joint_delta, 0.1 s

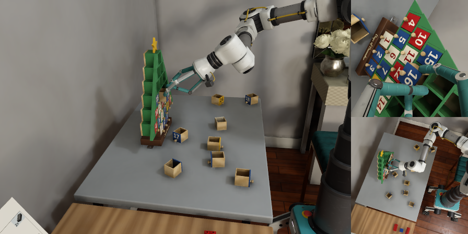R joints 75 36 -99 117 17 -82 96, 683 -72 197, 79 -5 -61, 61 -3 79, 44, tips 0 30 179, 24 12 201, -26 12 201. Torso joints 387. Camera 515 976 653, 12 -88 -47, -99 -12 -5

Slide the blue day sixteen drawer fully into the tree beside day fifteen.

R516482504476542494499485t500500500i492498498m509498498 T501
